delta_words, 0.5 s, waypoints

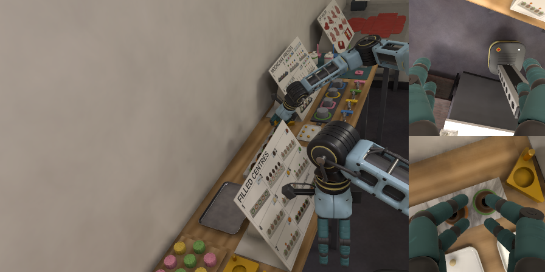R 162 881 1292, -33 87 37, 75 0 66, 20, tips 19 -18 131, 19 18 131, -19 18 131, -19 -18 131. L 145 598 464, 0 100 0, 23 0 97, 112, tips 19 66 131, 19 -66 131, -19 -66 131, -19 66 131. Base. Camera 1823, -11 56 82, 98 19 0

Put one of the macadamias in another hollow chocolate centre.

R right 18 down 14 near 103 ccw 26t500500500i500500500m500500500r500499500 L right 0 B500500500
